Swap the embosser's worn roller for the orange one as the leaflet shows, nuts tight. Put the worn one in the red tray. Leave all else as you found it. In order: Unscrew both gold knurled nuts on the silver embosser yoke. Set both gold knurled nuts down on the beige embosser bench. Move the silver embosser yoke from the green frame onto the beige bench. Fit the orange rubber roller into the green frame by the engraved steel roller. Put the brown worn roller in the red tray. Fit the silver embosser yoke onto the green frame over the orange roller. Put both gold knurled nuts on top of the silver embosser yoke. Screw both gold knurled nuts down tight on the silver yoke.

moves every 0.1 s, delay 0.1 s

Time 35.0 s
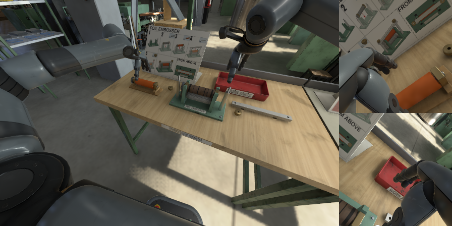C548 R559560359500600500539500592094t516491623i529601625m506603625r482603621e609530268 L462582397500600500458500409096t517509623i529397625m506397624r482397621e398539303

R448503506500501500500
R453506505
R465512503
R478516502
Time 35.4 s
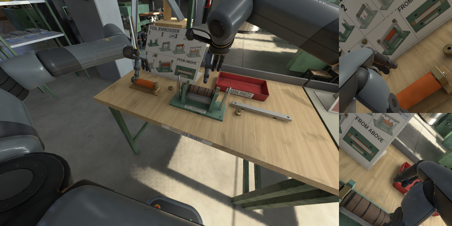C548 R538563361500600500540500591094t516491623i529601625m506603625r482603621e596528279 L462582397500600500458500409096t517509623i529397625m506397624r482397621e398539303

R490516501
R498512500
R501507500
hold
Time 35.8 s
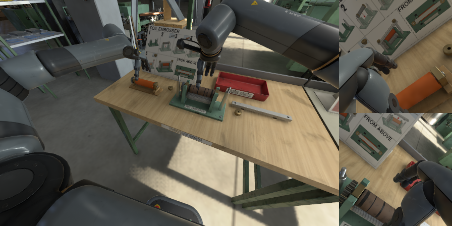C548 R534569362500600500540500591094t516491623i529601625m506603625r482603621e593530282 L462582397500600500458500409096t517509623i529397625m506397624r482397621e398539303

hold
hold
R500508500t500509501i500496500m500495500r500495500 L500509501t500491501i499505500m500506500r500505500
R500518500t500514501i499491500m500489500r501489500 L500518503t500486501i499511500m500512500r501510500
R500524500t500514501i499491499m500488500r501489500 L500525503499501499500t500486501i499511500m500513501r501511500
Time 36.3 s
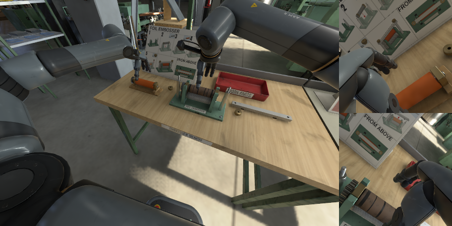C548 R534570362500600500540500592092t517492623i528600625m506602625r482602621e593531283 L461583398500600501458500409093t517508623i529399625m506398624r482398621e398539303

R500524500t500512500m500488500r501489500 L500526503t500489500i499510500m500513501r501511500
R500522500t500512500i500495499m500488500r501489500 L500523501t500489500i499511500m500512500r501511500
R500518499t500513500i499491500m500488500r501489500 L500518500t500488500i499511500m500512500r501511500
R500511499t500512500i499488500m500488500r501488500 L501512500501500500500t500489500i499510500m500512500r501511500
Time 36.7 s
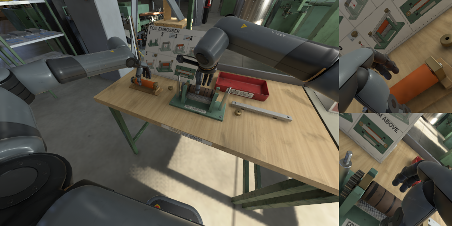C548 R534580362500600500540500591063t517509624i528590625m506587625r484588621e594535283 L461594399500600499457500410062t517492624i527413625m506414625r484412621e398543303

R500507500t500510500i499489500m500488500r501488500 L500508500t500491500i499511500m500512500r501512500
Rt500509500i499489500m500488500r501488500 Lt500492500i499512500m500513500r501512500
R500501500t500508500i499488500m500489500r501489500 Lt500491500i499512500m500506500r501512500
Rt500499500i499494500m500499500r500499500 Lt500503499i499507499m500500499r501506500
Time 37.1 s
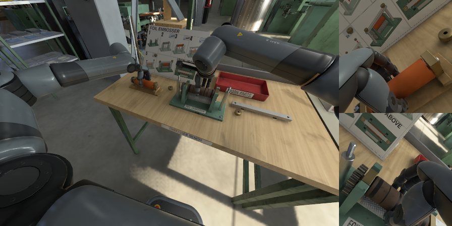C548 R534584362500600500540500591038t516521624i526576625m506573625r485573621e595537283 L462597399500600500457500410037t517481624i526427625m506428625r485426621e398544304

Rt501514497i500495499m500496498r500497499 L500500499t501493498m500503498r500502499
Rt503529490i499489496m500493496r500494498 Lt502477494i499512496m500508497r500504499
Rt504539485i499483495m500489496 Lt504463488i499518494m500511497r500505498
Ri499483495m500489496 Lt504461486i498521493m500512496
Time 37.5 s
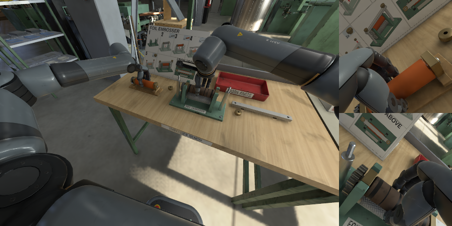C548 R534584362500600500540500592034t516522624i526572625m506572625r485572621e595537283 L462597399500600500457500410034t517481623i526430625m506430624r485430621e398544304

Rt505538485i498480494m500486496 Lt504461486i498522493m500513496
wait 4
Lt504463487i498521493
R500498500 L500498499
hold
hold
R500495499 Lt504464487
R500491499
